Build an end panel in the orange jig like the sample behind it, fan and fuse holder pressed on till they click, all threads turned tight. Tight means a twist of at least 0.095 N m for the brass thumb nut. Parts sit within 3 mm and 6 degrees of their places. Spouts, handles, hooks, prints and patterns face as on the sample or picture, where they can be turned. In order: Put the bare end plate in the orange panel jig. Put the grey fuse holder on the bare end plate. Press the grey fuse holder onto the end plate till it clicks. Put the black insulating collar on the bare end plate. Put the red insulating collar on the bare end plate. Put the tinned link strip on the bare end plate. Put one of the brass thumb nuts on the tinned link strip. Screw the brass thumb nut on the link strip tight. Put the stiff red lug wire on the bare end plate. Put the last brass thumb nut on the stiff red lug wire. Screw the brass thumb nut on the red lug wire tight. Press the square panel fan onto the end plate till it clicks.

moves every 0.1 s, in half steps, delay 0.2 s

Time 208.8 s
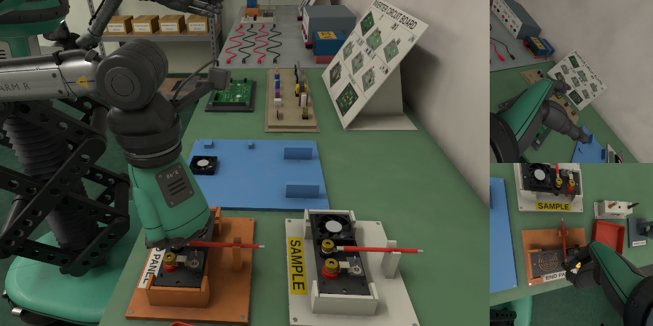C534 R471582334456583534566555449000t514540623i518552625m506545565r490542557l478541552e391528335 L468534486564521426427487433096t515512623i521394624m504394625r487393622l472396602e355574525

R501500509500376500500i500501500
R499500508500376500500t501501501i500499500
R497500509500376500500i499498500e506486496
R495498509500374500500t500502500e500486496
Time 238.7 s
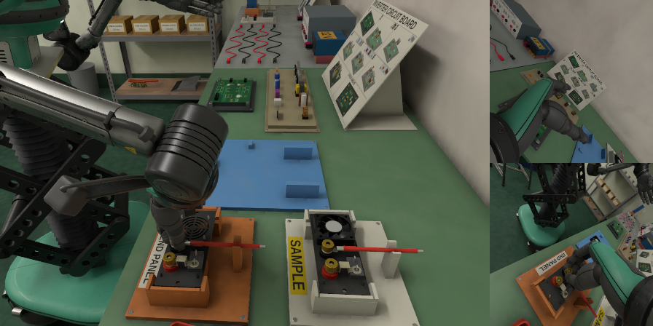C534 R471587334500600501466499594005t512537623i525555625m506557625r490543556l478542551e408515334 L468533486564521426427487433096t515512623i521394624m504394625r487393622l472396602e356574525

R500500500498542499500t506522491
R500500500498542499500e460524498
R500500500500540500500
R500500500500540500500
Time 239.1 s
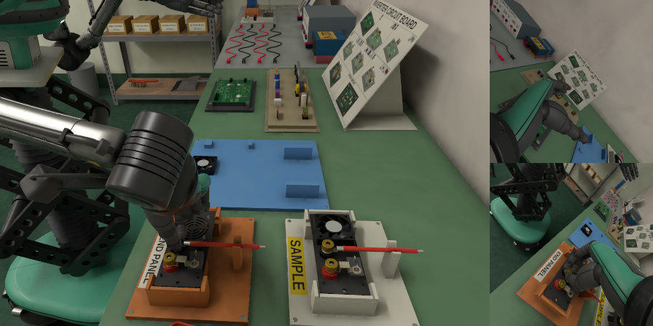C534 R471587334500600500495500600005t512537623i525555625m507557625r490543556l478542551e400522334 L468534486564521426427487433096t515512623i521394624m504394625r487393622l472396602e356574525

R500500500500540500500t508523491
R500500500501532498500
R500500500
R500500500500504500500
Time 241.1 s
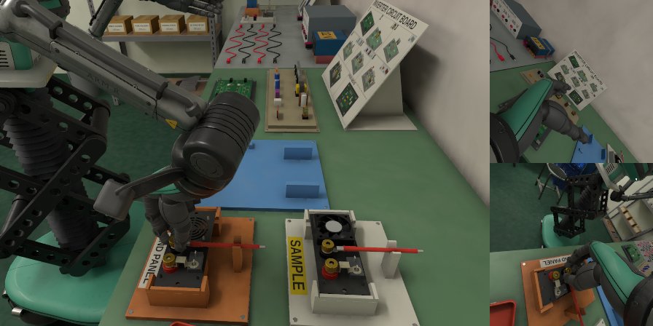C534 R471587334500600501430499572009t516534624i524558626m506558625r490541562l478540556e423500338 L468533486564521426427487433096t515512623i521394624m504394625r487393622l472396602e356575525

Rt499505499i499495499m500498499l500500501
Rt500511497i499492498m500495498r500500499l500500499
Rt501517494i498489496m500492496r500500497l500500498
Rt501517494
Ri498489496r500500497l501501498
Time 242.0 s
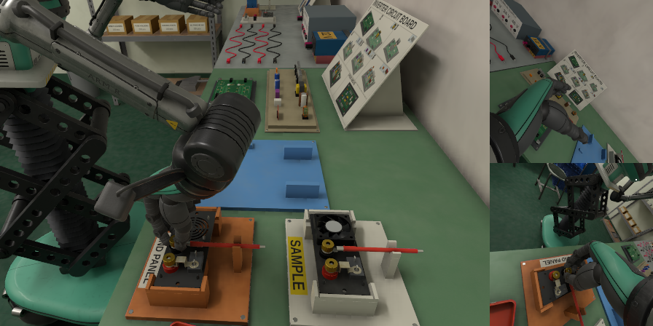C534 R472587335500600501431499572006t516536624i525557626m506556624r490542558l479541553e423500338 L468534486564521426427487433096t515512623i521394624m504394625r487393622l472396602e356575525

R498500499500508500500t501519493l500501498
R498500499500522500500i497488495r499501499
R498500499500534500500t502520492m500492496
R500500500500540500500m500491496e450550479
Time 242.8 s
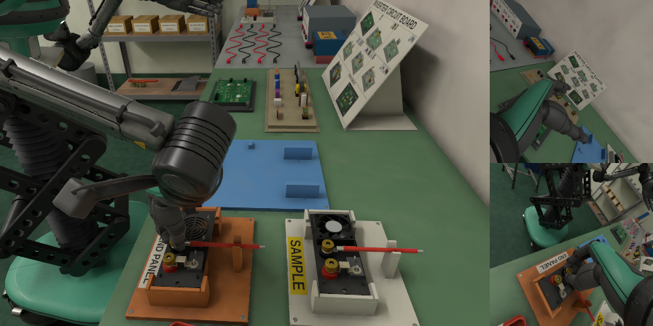C534 R471587335500600501459499591005t513536624i525555625m507557625r490543556l478542551e410513334 L468533486564521426427487433096t515512623i521394624m504394625r487393622l472396602e356575525

R500500500500542500500
R500500500498540499500t505523490
R500500500498540499500e460522498
R500500500500540500500
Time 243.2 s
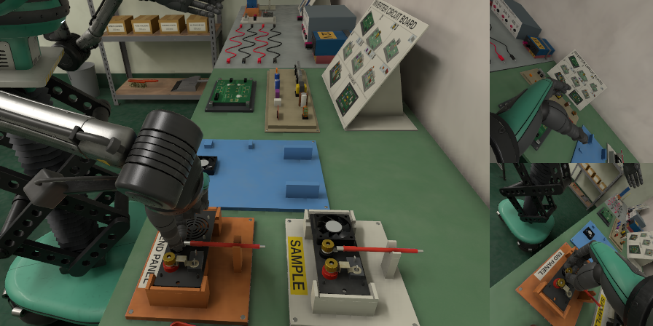C534 R471587334500600501486499599004t511537623i524556625m504556625r490543556l478542551e402521334 L468534486564521426427487433096t515512623i521394624m504394625r487393622l472396602e356575525

R500500500500542500500
R500500500500542500500
R500500500500534500500
hold
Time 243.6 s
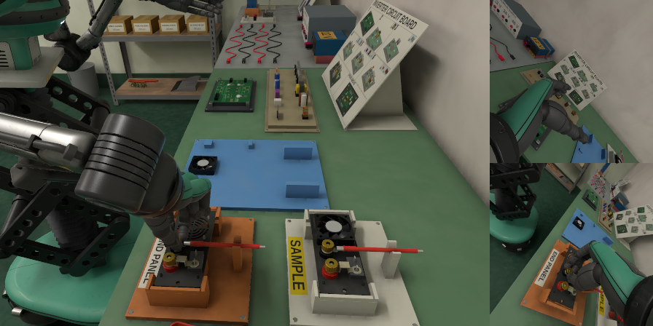C534 R471587335500600500511500599003t508538623i523556625m505556625r490543556l478542551e396524334 L468534486564521426427487433096t515512623i521394624m504394625r487393622l472396602e356575525

Rt511522491
hold
hold
Rt512519493i498490496m501490495
R503500499498496499500t512513496i499493498m501493497
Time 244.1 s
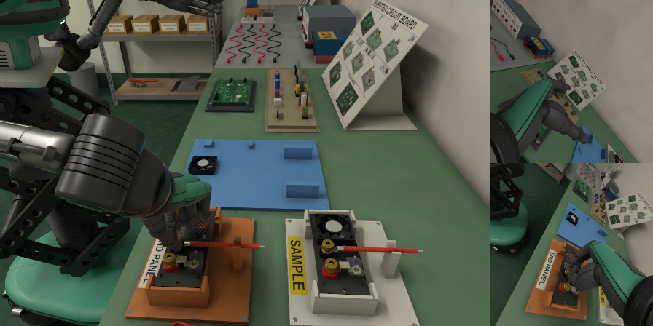C534 R471587335500600501522499597003t507538623i523555625m505557625r490543556l478542551e392526334 L468533486564521426427487433096t515512623i521394624m504394625r487393622l472396602e356575525

R502500501498464499500t512509498i499495499m501495498
R502500501500428500500t510507498i499496498m500496498e570456496
R502500501500408500500t507506499i499497499
R502500501500406500500t505505499m500498499r500500501l501499501e597416504
R500498500500408500500t503504499i499496499m500499500r500500502l501499502
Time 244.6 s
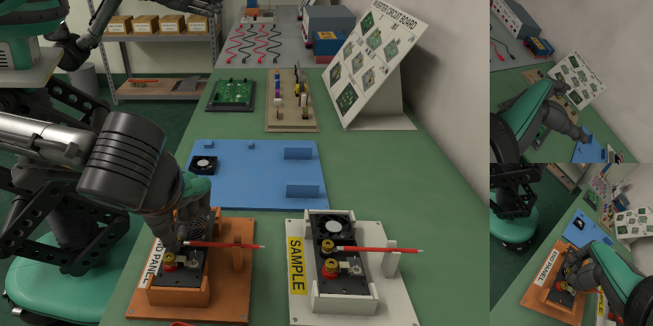C534 R472587335501600501490500599007t513535624i525557626m506557625r490543556l478542551e403519334 L468533486564521426427487433096t515512623i521394624m504394625r487393622l472396602e356574525

R499498497500414500500t501503499i499497499m500501501r500499503l501499503e603386532
R500498496500444500500t499502499r500499503l500499503 Le501500503
Rt498502500r500499503l500499503e528482517
R498498499500494500500i499497499r500499503
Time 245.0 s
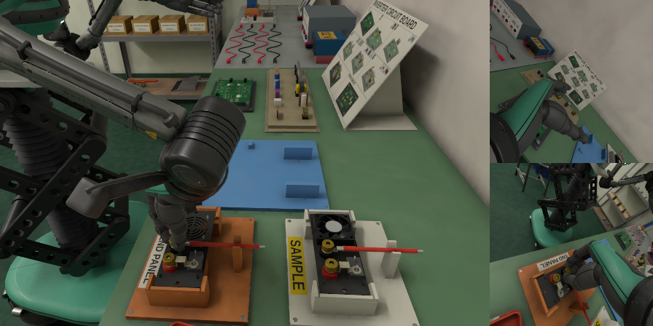C534 R471587335501600501434500575008t517535624i525558626m506556625r490542559l479541553e422500338 L468534486564521426427487433096t515512623i521394624m504394625r487393622l472396602e356575525

R496502499t498502500m500501501l501500502
Rm500501500r500500502
Rl501500501
Rt498503499i499496499r500500501
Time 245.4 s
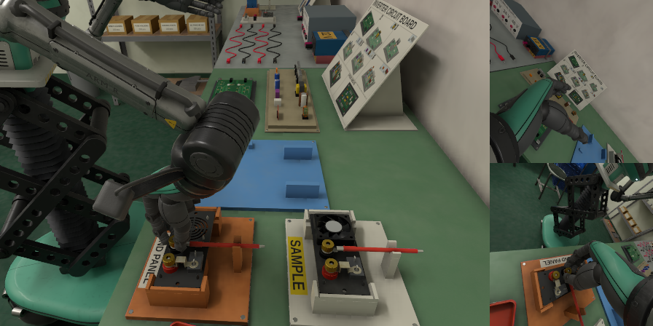C534 R471587335500600501430499572008t516534625i524558626m506557625r490541562l479540556e423500338 L468533486564521426427487433096t515512623i521394624m504394625r487393622l472396602e356574525

Rt496508497i499493498m500498499
Rt496515494i498491496m500495498r500500498l500500498
Rt497519492i498488495m500493497r500500497
Rt499521492m500492497l500500498
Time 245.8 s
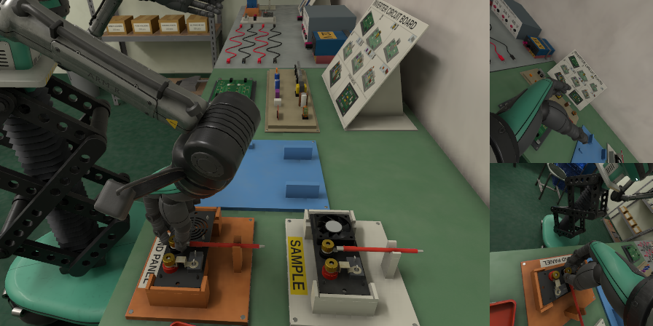C534 R471587334500600501431499572007t515535624i524558626m506557625r490541563l479540557e423500338 L468534486564521426427487433096t515512623i521394624m504394625r487393622l472396602e356574525

Rt499523490i497487495m499491496r500501497l501501498
Rt499523490i496487495l501501498
Rr500501497l500501498
Rt499523490i497486495l500500498
R500498500500502500500r500501498l500501498
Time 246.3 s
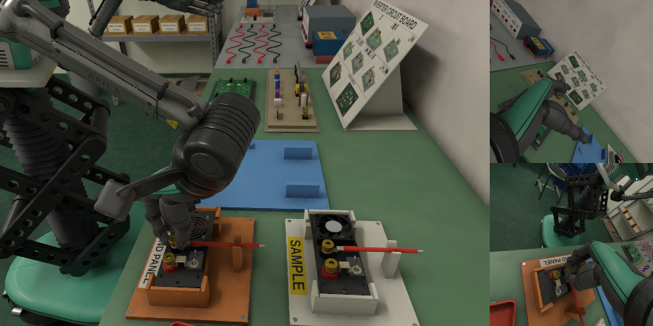C534 R471587334500600501431499572005t514537623i524558626m505556625r490542558l479541553e423500338 L468534486564521426427487433096t515512623i521394624m504394625r487393622l472396602e356574525

R499500502500514500500
R498500499500528500500
R498500499500538500500t498523490i497487495r500501499
R499500502500540500500
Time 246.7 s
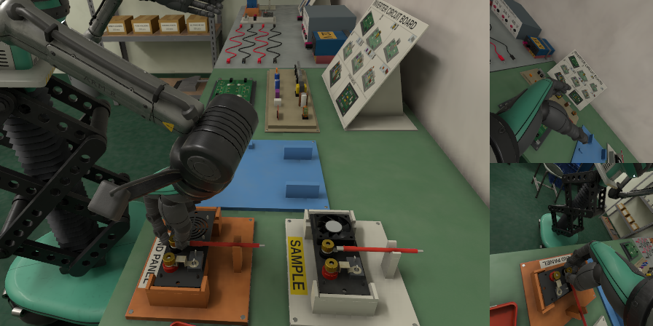C534 R471587334500600501438499578004t513537623i525557626m505556625r490543556l478542551e420501337 L468534486564521426427487433096t515512623i521394624m504394625r487393622l472396602e356574525

R501500503500540500500
R499500502500540500500
R500500500500540500500
R500500500498540499500t503522491i497491496m500489495
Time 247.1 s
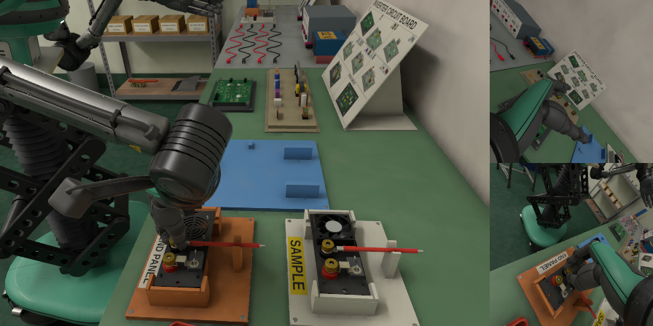C534 R471587334500600501462499593004t509538623i524555625m505557625r490543556l478542551e409514334 L468533486564521426427487433096t515512623i521394624m504394625r487393622l472396602e356574525

R500498500498540499500e458526497
R500498500500540500500
R502500501500540500500t506521492
R502500501500540500500t507519493i498492497
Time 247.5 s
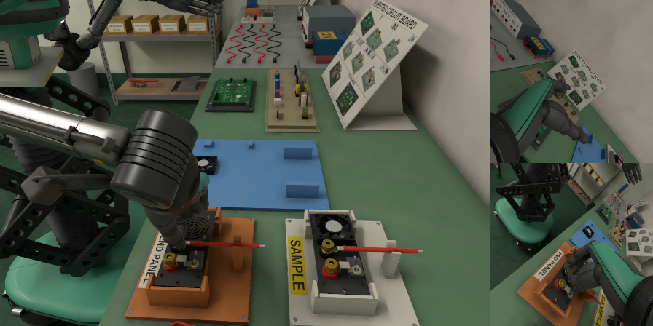C534 R471587334500600501490499599002t506539622i524554625m505557625r490543556l478542551e401521334 L468533486564521426427487433096t515512623i521394624m504394625r487393622l472396602e355574525

R502500501499540497500t508518493m501488494
R502500501499540497500t509521492i498491497m500486494
R503500499500528500500t510520492m500486493
hold
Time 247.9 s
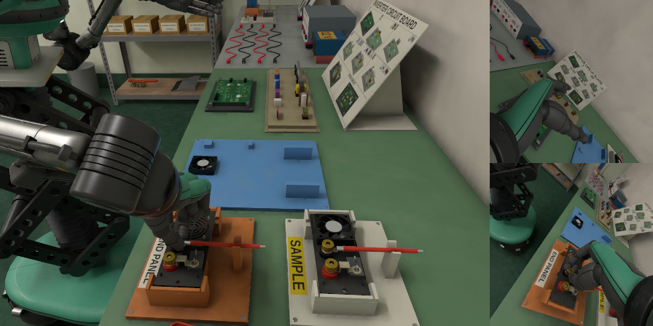C534 R471587335500600501514499599001t505539622i524553625m506558625r490543556l478542551e395525334 L468534486564521426427487433096t515512623i521394624m504394625r487393622l472396602e355574525

Rt512520492i497493497m500485493
hold
Rt512518494i497495498m499488495
Rt512512497i498496498m499491496
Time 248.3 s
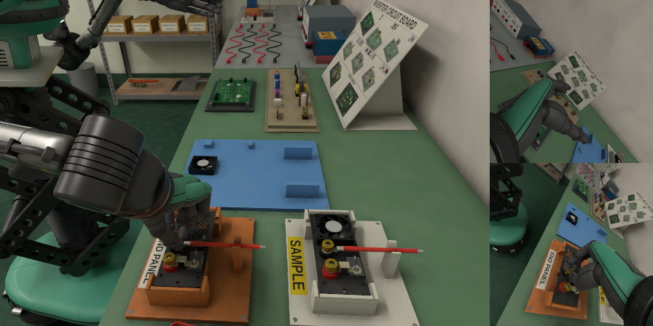C534 R471587335500600501523499597001t505540622i524553625m507558625r490543556l478542551e392527334 L468533486564521426427487433096t515512623i521394624m504394625r487393622l472396602e355574525

R500500500498494499500t512508499i499496499m499493497
R502500501498466499500t512506500i499497499m500494498e532478495
R502500501500430500500t511505499i499498499m500495498
R502500501500410500500t510504499m500496498r500499501
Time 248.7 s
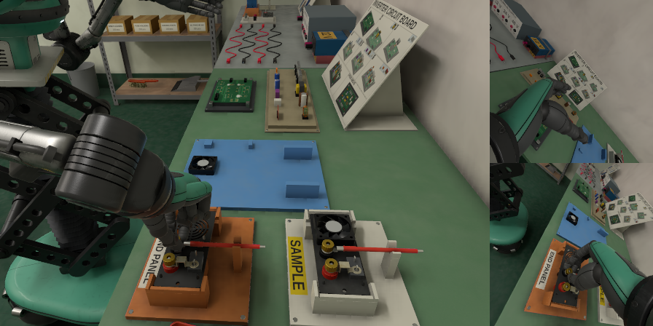C534 R471587335501600500515500599004t508537623i525555626m506557625r490543556l478542551e394525334 L468533486564521426427487433096t515512623i521394624m504394625r487393622l472396602e356574525

R502500501500406500500t508504499i499498499m500498499r500499502l500499502e592422505
R500498500500408500500t505504499m500499499r500499503
R501496496498414499500t503503499r500499503l501499503e605380528 Le501500498
R500498496498440499500t501503499r500499503l501499503
